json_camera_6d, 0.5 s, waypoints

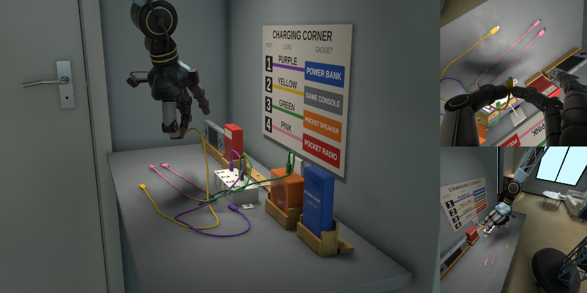R -87 -42 1057, 18 81 56, 22 -58 78, 4, tips 0 -22 159, 30 94 176, 0 5 161, -30 95 177. Camera 393, -2 -96 -27
{"arm": {"position": [-0.087, -0.042, 1.057], "rotation": [-0.959, 0.016, 0.283, 0.221, -0.584, 0.781], "gripper": 0.004, "thumb": [0.000, -0.022, 0.159], "index": [0.030, 0.094, 0.176], "middle": [0.000, 0.005, 0.161], "ring": [-0.030, 0.095, 0.177]}}

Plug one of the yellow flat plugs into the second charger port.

{"arm": {"position": [-0.071, -0.029, 1.033], "rotation": [-0.886, 0.392, 0.247, -0.018, -0.561, 0.828], "gripper": 0.000, "thumb": [0.000, -0.001, 0.146], "index": [0.030, 0.094, 0.177], "middle": [0.000, -0.024, 0.138], "ring": [-0.030, 0.095, 0.176]}}
